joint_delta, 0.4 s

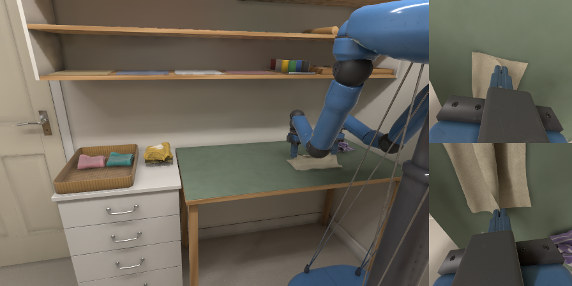R joints -10 15 92 1 -113 -77, 494 -134 63, -11 0 -99, 99 -4 -11, 2. L joints -12 16 90 1 -113 100, 499 120 63, -11 0 -99, 99 -5 -11, 2. Torso joints 701. Base. Camera -646 844 620, 91 -20 -36, -21 -98 2

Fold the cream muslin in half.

R518614270517505490503 L514615266520508490503 B500500500
